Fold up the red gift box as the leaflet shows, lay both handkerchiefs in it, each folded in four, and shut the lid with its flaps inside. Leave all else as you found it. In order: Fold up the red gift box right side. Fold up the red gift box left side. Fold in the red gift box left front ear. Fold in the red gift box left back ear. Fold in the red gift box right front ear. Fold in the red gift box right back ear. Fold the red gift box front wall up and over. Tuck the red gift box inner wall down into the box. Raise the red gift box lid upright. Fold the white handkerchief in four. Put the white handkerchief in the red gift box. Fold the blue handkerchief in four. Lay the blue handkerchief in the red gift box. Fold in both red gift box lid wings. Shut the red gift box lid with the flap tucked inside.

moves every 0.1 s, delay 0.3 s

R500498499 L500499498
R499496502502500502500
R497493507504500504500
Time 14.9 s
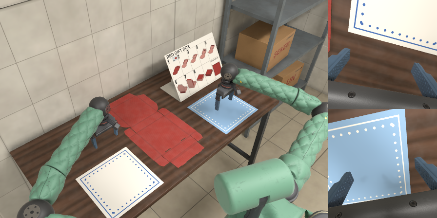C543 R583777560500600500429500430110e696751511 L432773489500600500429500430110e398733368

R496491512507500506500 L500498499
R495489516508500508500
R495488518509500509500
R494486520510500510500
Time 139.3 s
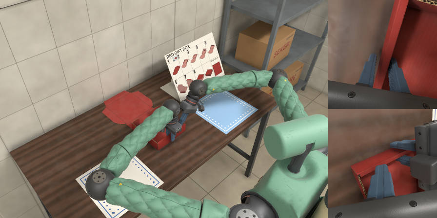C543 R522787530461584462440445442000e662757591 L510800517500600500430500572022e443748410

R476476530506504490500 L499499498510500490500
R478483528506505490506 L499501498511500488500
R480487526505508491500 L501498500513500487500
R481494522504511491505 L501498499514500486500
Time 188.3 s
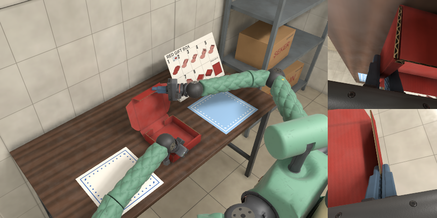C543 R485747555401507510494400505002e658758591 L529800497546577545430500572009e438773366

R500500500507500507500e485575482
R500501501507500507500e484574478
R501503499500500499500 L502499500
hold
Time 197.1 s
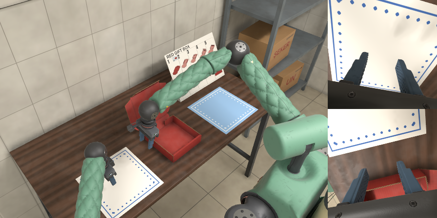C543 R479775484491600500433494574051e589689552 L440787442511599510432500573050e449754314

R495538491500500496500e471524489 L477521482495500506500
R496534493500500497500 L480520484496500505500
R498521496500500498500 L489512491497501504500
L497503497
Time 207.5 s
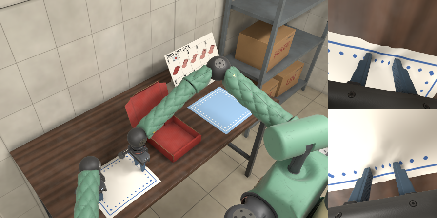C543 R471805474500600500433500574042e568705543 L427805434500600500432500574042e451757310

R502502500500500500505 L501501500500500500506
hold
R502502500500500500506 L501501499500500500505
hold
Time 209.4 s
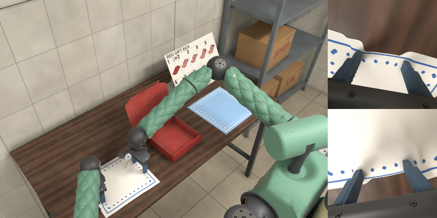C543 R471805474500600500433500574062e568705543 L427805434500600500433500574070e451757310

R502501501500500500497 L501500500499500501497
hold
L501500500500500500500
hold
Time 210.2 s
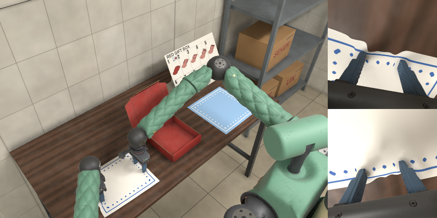C543 R472805474500600500433500574058e568705543 L427805434500600500433500574058e451757310

hold
hold
R502501500500500500496 L501500500500500500496
hold
hold
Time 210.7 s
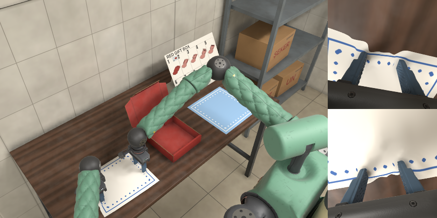C543 R471805474500600500433500574054e568705543 L427805434500600500433500574054e451757310

hold
R501501500500499500495 L501500500500500500496
hold
R501501500500500500500
hold
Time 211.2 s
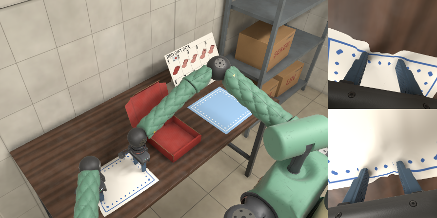C543 R472805474500600500433500574050e568705543 L427805434500600500433500574050e451757310

R501501500500500500497 L501500499499500501495
hold
L501500500500500500500
hold
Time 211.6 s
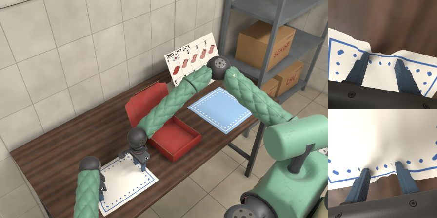C543 R471805474500600500433500574043e568705543 L427805434500600500433500574042e451757310

R502500500500500500495 L501500500500500500497
hold
hold
hold
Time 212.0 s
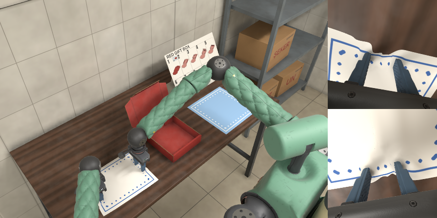C543 R471805474500600500433500574038e568705543 L427805434500600500433500574039e451757310

R501501500500500500496 L501500500500500500495
hold
hold
hold
R502501500500500500496 L502500500500500500496
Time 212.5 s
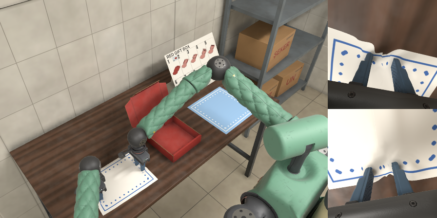C543 R471805474500600500433500574034e568705543 L427805434500600500433500574034e451757310

hold
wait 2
R501500500500500500496 L501500500500500500496
hold
hold
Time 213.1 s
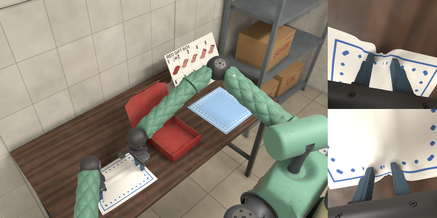C543 R472805474500600500433500574030e568705543 L427805434500600500433500574030e451757310

hold
R502501500500500500496 L501500499500500500496
hold
hold
hold
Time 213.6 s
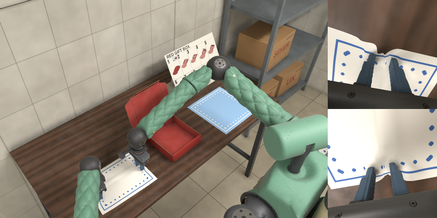C543 R471805474500600500433500574026e568705543 L427805434500600500433500574026e451757310

R501500500500500500495 L501500500499500501496
hold
L502500500500500500500
hold
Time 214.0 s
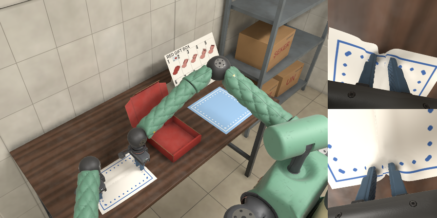C543 R472805474500600500433500574018e568705543 L427805434500600500433500574018e451757310

R502501500500500500497 L501500500500500500496
hold
hold
hold
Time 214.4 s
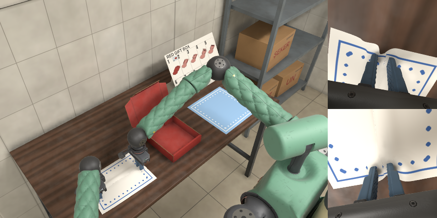C543 R471805474500600500433500574015e568705543 L427805434500600500433500574014e451757310

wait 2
R501500500500500500495 L501500500500500500496
hold
L501500500500500500496
hold
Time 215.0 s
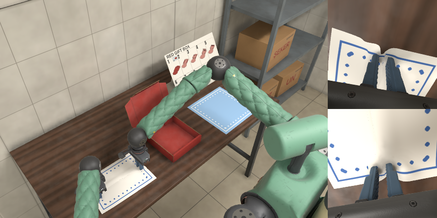C543 R472805474500600500433500574015e568705543 L427805434500600500433500574014e451757310

hold
hold
R502501500500499500495 L501500500500500500495
R502501500500499500495 L501500500500500500495
R502501500500500500500
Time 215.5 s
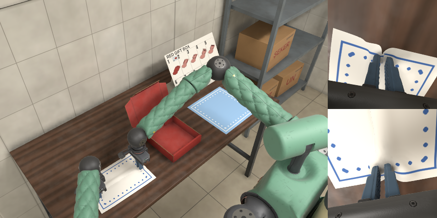C543 R471805474500600500433500574009e568705543 L427805434500600500433500574010e451757310

hold
hold
hold
hold
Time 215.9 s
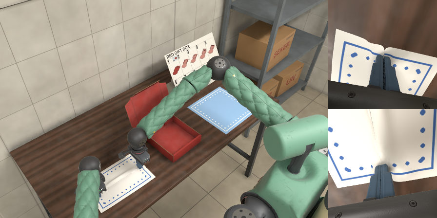C543 R472805474500600500432500574000e568705543 L427805434500600500433500574001e451757310

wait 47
R501499500 L502498500
R501498500 L502497500
R501496500 L501495500
R502495500 L501493500
R502492500 L502491499
R502489500 L502490499
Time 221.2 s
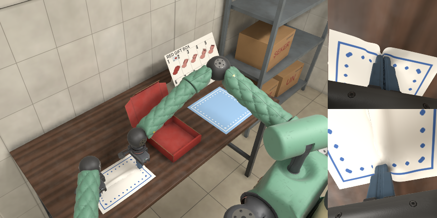C543 R471805474500600500433500574000e568705543 L427805434500600500433500574001e451757310

R501488500 L501489500
R501488500 L501488500
R501489500 L502488500
R501489500 L502489500
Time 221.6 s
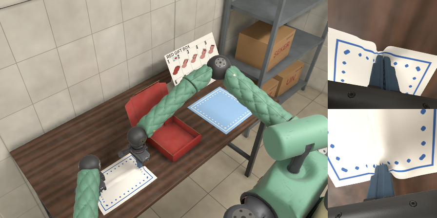C543 R472803474500600500432500574000e569704543 L427802434500600500433500574001e451757310

R501493500 L501492500
L501496500
hold
hold
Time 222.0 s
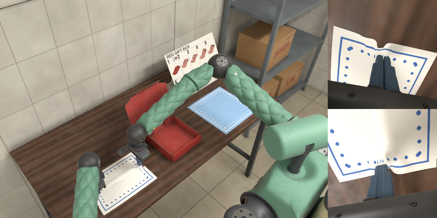C543 R471798474500600500432500574000e570702543 L427798434500600500433500574001e451756311

hold
R502498500
L502498500
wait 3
R499499506500500500508 L498498504500494501508
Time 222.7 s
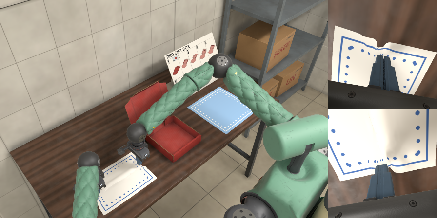C543 R472798474500600500432500574000e570702543 L427798434500600500433500574001e451756311

R497499511500500500515 L495498508500489501513
R495499514 L493499510500486500500e493499515
R495499514500500500508e496506500 L493499510500484500509
R495500513 L492499510500483500500
R495499512500500501509 L493500511500484500508
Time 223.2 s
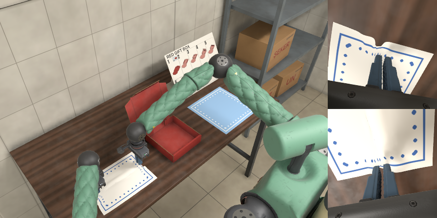C543 R471798476500600500433500574015e570702544 L426798435499600500427500569013e450756312

R495501512 L492501511500484500500
R495500513500500500508 L492500511500483501508
R495501512 L492501511500483501500
R495501511500500500506 L493502510500484500507
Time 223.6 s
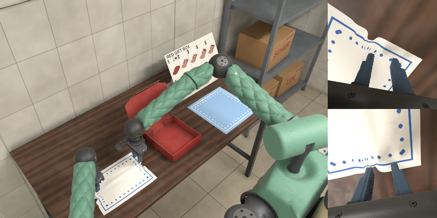C543 R468798481500600500433500574032e571703545 L422798440500600500413500550030e448755317

R496503510 L493503510500484500500
R497505509500500501504 L493503510500484500505
R497507508 L494506509500485501500
R497507507 L495507508500487501500
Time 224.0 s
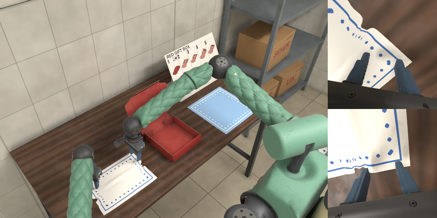C543 R465799487500600500432501574046e571705546 L418799444500600500404500528045e446756322

R499506504 L497506505500492500500
R501503501 L500503502
R502502500 L501502500
R502502500 L502501500
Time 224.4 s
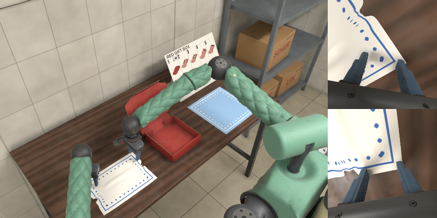C543 R463803490500600499432500574050e571708547 L415802448500600499400500507050e445757326

hold
R501500500
R501499500500500500496 L501499500500500500496
hold
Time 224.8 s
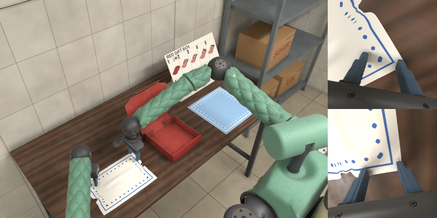C543 R463804490500600500432500574050e570709548 L415804448500600499400500504050e444758326

hold
hold
R501498500501500500496 L501498500500500501496
hold
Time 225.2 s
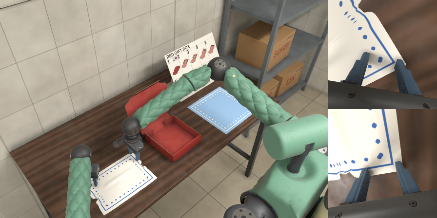C543 R463805490500600500432500574046e570709548 L415805448500600499400500504046e444758326

R501498499500500500500
hold
R502499500500500500496 L502498500500500500495
hold
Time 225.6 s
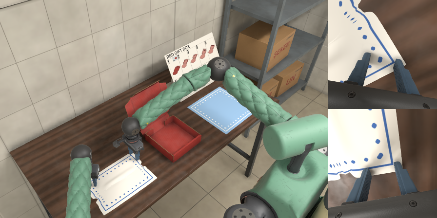C543 R463805490500600500433500574042e570709547 L415805448500600499400500504042e444758326

R501498500
hold
hold
hold
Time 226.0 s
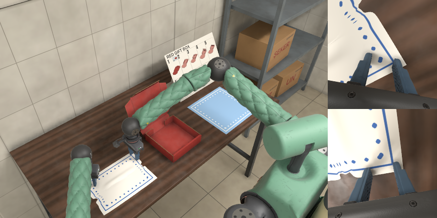C543 R463805490500600500433500574038e570709547 L415805448500600499400500504037e444758326

R503499498500500500518 L503498500500500500519
R504499497 L504498500
hold
hold
L502499500
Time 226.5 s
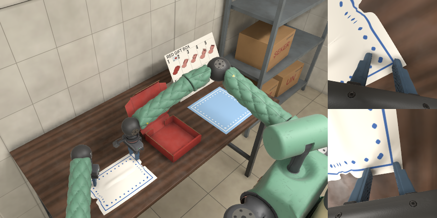C543 R463805490500600500433500574038e570709547 L415805448500600499400500504037e445758326

R501500500 L502500500
hold
hold
R502499500500500501495 L501499500500500500496
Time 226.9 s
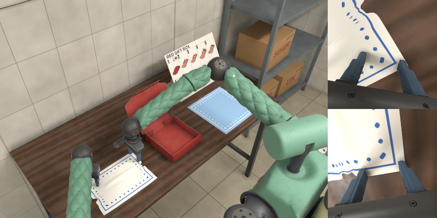C543 R464805490500600500432500574056e570709547 L416805448500600499400500504056e445758326

hold
L501498500500500500494
hold
hold
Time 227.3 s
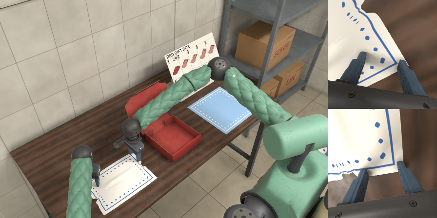C543 R464805489500600500432500574051e570709547 L416805448500600499400500504056e445758326

R501499500500500500500
R501499500500500500497 L501499500500500500497
hold
hold
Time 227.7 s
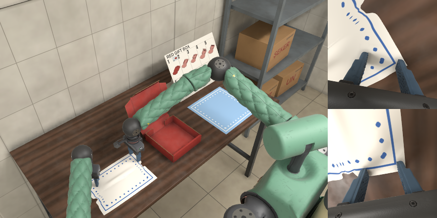C543 R464805489500600500433500574051e570709547 L416805448500600499400500504050e445758326

hold
R501499500500500500497 L501498500500500500497
hold
hold
hold
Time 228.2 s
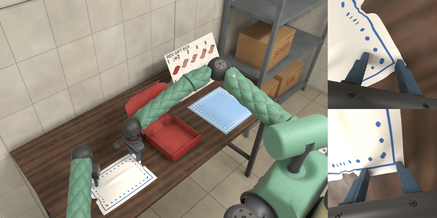C543 R464805489500600500433500574048e570709547 L416805448500600500400500504047e445758326

R501499500500500500496 L502499500500500501497
hold
L502498500500500500500
hold
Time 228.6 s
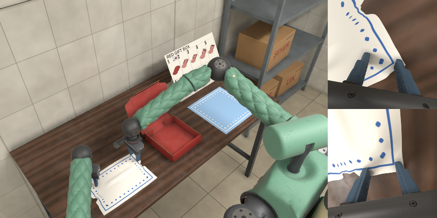C543 R464805490500600500433500574041e570709547 L416805448500600500400500504041e445758326

L501499500
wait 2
R502499500500500500497 L501498500500500500496
hold
R501499500500500500506
hold
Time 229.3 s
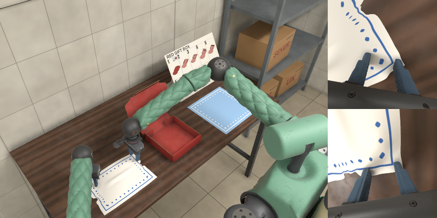C543 R464805490500600500433500574041e570709547 L416805448500600500400500504041e445758326

hold
hold
R502499500500500501497 L501499500500500500497
L501499500500500500497
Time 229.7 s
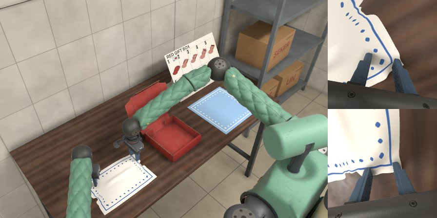C543 R464805490500600500433500574037e570709547 L416805448500600500400500504037e445758326

R501499500500500500500
hold
R501499500500500500496 L501498500500500500496
hold
